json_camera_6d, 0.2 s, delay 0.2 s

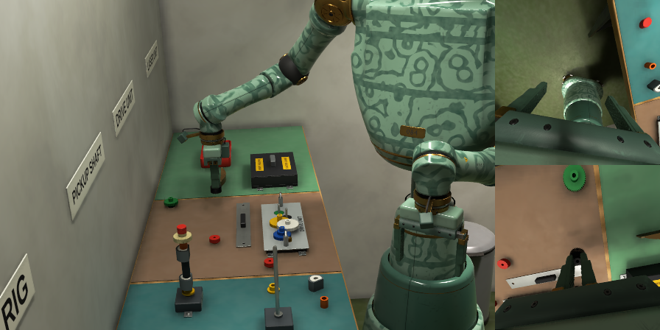R -90 49 1831, 5 93 37, 0 -37 93, 13. L 360 192 1291, 6 92 38, -82 -17 54, 110. Base. Camera 808, -6 -92 -38
{"right": {"position": [-0.090, 0.049, 1.831], "rotation": [-0.999, 0.049, 0.017, -0.002, -0.366, 0.931], "gripper": 0.013}, "left": {"position": [0.360, 0.192, 1.291], "rotation": [-0.567, 0.340, -0.750, -0.822, -0.171, 0.543], "gripper": 0.110}, "base": [0.000, 0.000, 0.000]}

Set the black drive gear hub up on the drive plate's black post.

{"right": {"position": [-0.009, 0.050, 1.779], "rotation": [-0.998, 0.055, 0.019, -0.003, -0.365, 0.931], "gripper": 0.000}, "left": {"position": [0.360, 0.192, 1.291], "rotation": [-0.567, 0.340, -0.751, -0.822, -0.171, 0.543], "gripper": 0.110}, "base": [0.000, 0.000, 0.000]}
